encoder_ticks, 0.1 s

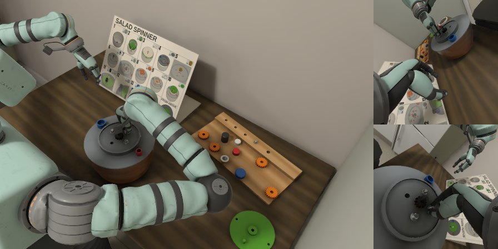R joints 70 51 -45 128 104 -86 36, 394 -36 147, -1 0 -100, 26 97 0, 3, tips 12 28 104, 14 50 105, 6 38 53. L joints 64 77 -38 111 135 -82 -10, 465 206 172, 0 0 -100, -17 99 0, 24, tips 13 -14 104, 13 -64 105, 6 -36 62. Torso joints 188. Base. Camera -8 -572 878, 54 40 -74, 62 -78 3
2844,2634,1536,3509,3228,1074,2459,3,12,28,104,14,50,105,6,38,53,2772,2923,1613,3315,3585,1111,1929,24,13,-14,104,13,-64,105,6,-36,62,188,0,0,2048

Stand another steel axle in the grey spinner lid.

2855,2642,1539,3510,3239,1072,2470,7,12,26,104,13,51,105,6,38,53,2771,2923,1613,3315,3585,1111,1929,24,13,-13,105,13,-65,105,6,-36,63,188,0,0,2048
